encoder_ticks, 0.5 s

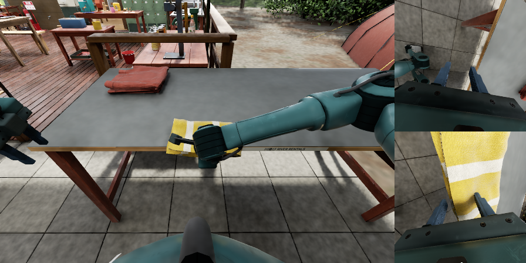R joints 94 19 -109 114 -132 79 14, 470 -26 789, 61 0 -79, 79 1 61, 64. L joints 96 88 -82 120 -88 92 -59, 375 398 894, 18 -1 -98, 98 0 18, 44. Torso joints 257. Base. Head 0 42. Camera 113 0 1192, 74 0 -67, 0 -100 0
3118,2263,806,3347,544,2950,2211,64,3135,3055,1112,3409,1045,3098,1378,44,257,0,0,2048,2048,2526

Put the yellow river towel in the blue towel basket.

3088,2236,738,3383,341,3017,2325,63,3135,3055,1111,3409,1045,3098,1378,44,257,0,0,2048,2048,2526
